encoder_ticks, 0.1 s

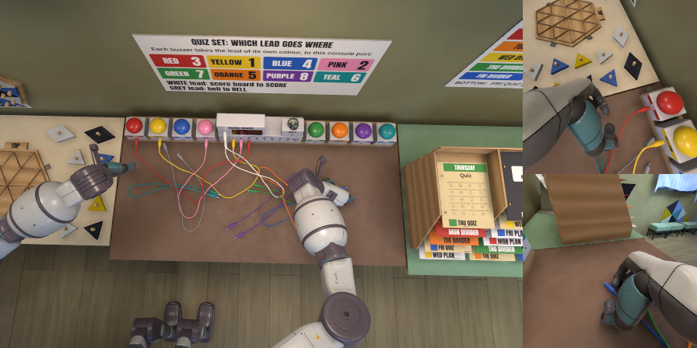R joints 88 62 -95 76 45 -85 164, 691 -712 -1, 34 -28 -90, -61 -79 1, 16, tips 25 33 133, 25 84 135, 9 55 93. L joints 72 34 -61 106 41 -99 161, 734 85 98, 39 -49 -78, 3 -84 54, 10, tips 24 -36 133, 26 -80 135, 9 -54 93. Torso joints 492. Base. Camera 469 -406 1236, 22 0 -98, 3 -100 1
3052,2755,962,2912,2560,1078,3910,16,25,33,133,25,84,135,9,55,93,2871,2432,1357,3251,2520,920,3884,10,24,-36,133,26,-80,135,9,-54,93,492,0,0,2048

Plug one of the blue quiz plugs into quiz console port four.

3050,2752,960,2906,2561,1080,3909,17,24,32,133,25,84,136,9,54,92,2872,2431,1357,3249,2519,919,3883,10,24,-36,133,26,-81,135,9,-54,93,491,0,0,2048
